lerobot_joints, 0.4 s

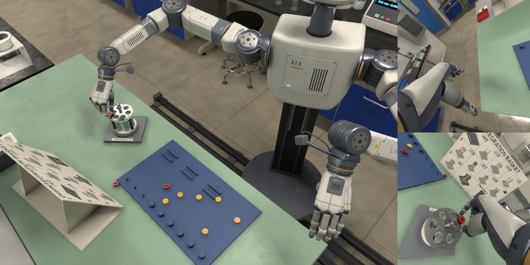R joints 61 109 -76 81 123 -47 -38, 367 -702 124, 0 0 -100, 100 -1 0, 10, tips 9 30 125, 22 66 126, 7 45 69, -10 42 62, -21 40 56. L joints 80 30 -60 100 51 -98 56, 608 112 230, 0 0 -100, -100 0 0, 96, tips 15 12 123, 21 -106 124, 4 -106 125, -13 -107 122, -28 -104 102. Torso joints 630. Base. Camera 1084 14 1008, -61 -28 -74, -37 93 -6
{"right_j1.pos": 61.2, "right_j2.pos": 108.9, "right_j3.pos": -75.6, "right_j4.pos": 81.2, "right_j5.pos": 123.0, "right_j6.pos": -46.9, "right_j7.pos": -37.7, "right_grip.pos": 11, "right_thumb_x.pos": 9.1, "right_thumb_y.pos": 30.2, "right_thumb_z.pos": 124.6, "right_index_x.pos": 21.8, "right_index_y.pos": 65.6, "right_index_z.pos": 125.6, "right_middle_x.pos": 6.5, "right_middle_y.pos": 45.1, "right_middle_z.pos": 69.5, "right_ring_x.pos": -9.9, "right_ring_y.pos": 41.8, "right_ring_z.pos": 62.2, "right_little_x.pos": -21.2, "right_little_y.pos": 40.4, "right_little_z.pos": 56.2, "left_j1.pos": 79.7, "left_j2.pos": 30.5, "left_j3.pos": -59.7, "left_j4.pos": 100.0, "left_j5.pos": 51.3, "left_j6.pos": -97.6, "left_j7.pos": 56.0, "left_grip.pos": 100, "left_thumb_x.pos": 15.1, "left_thumb_y.pos": 12.0, "left_thumb_z.pos": 123.1, "left_index_x.pos": 21.1, "left_index_y.pos": -105.7, "left_index_z.pos": 124.2, "left_middle_x.pos": 4.0, "left_middle_y.pos": -106.2, "left_middle_z.pos": 125.3, "left_ring_x.pos": -12.5, "left_ring_y.pos": -106.9, "left_ring_z.pos": 121.5, "left_little_x.pos": -28.1, "left_little_y.pos": -104.4, "left_little_z.pos": 102.2, "t1.pos": 629.8, "forward.pos": 0.0, "left.pos": 0.0, "turn_left.pos": 0.0}

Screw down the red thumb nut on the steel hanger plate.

{"right_j1.pos": 61.2, "right_j2.pos": 108.9, "right_j3.pos": -75.6, "right_j4.pos": 81.2, "right_j5.pos": 123.0, "right_j6.pos": -46.9, "right_j7.pos": -37.7, "right_grip.pos": 0, "right_thumb_x.pos": 9.7, "right_thumb_y.pos": 45.5, "right_thumb_z.pos": 123.0, "right_index_x.pos": 24.1, "right_index_y.pos": 49.9, "right_index_z.pos": 123.0, "right_middle_x.pos": 6.5, "right_middle_y.pos": 45.0, "right_middle_z.pos": 68.6, "right_ring_x.pos": -9.9, "right_ring_y.pos": 41.8, "right_ring_z.pos": 61.9, "right_little_x.pos": -21.6, "right_little_y.pos": 40.5, "right_little_z.pos": 56.1, "left_j1.pos": 79.8, "left_j2.pos": 30.5, "left_j3.pos": -59.7, "left_j4.pos": 100.1, "left_j5.pos": 51.3, "left_j6.pos": -97.6, "left_j7.pos": 56.0, "left_grip.pos": 100, "left_thumb_x.pos": 15.1, "left_thumb_y.pos": 12.0, "left_thumb_z.pos": 123.1, "left_index_x.pos": 21.1, "left_index_y.pos": -105.7, "left_index_z.pos": 124.2, "left_middle_x.pos": 4.0, "left_middle_y.pos": -106.2, "left_middle_z.pos": 125.3, "left_ring_x.pos": -12.5, "left_ring_y.pos": -106.9, "left_ring_z.pos": 121.5, "left_little_x.pos": -28.1, "left_little_y.pos": -104.4, "left_little_z.pos": 102.2, "t1.pos": 629.8, "forward.pos": 0.0, "left.pos": 0.0, "turn_left.pos": 0.0}
